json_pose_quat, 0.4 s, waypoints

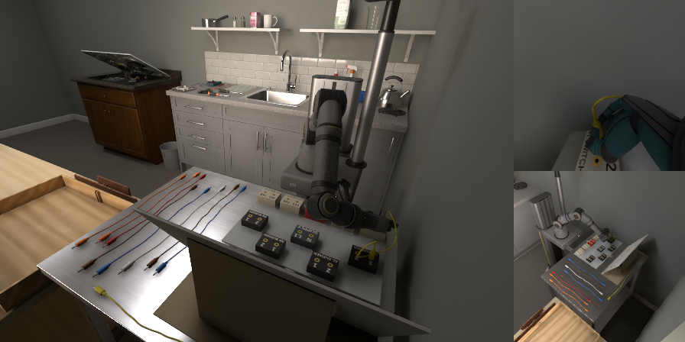R 364 290 151, -80 24 -56, 25 97 6, 1, tips 17 30 90, 16 48 92, 5 38 53. Base. Camera 1023 229 621, -78 -40 -49, -47 88 1
{"arm": {"position": [0.364, 0.290, 0.151], "rotation": [0.464, -0.098, -0.876, -0.086], "gripper": 0.001, "thumb": [0.017, 0.030, 0.090], "index": [0.016, 0.048, 0.092], "middle": [0.005, 0.038, 0.053]}, "base": [0.000, 0.000, 0.000]}

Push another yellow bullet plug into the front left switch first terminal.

{"arm": {"position": [0.365, 0.290, 0.144], "rotation": [0.459, -0.083, -0.877, -0.113], "gripper": 0.000, "thumb": [0.017, 0.049, 0.079], "index": [0.019, 0.029, 0.079], "middle": [0.005, 0.037, 0.053]}}
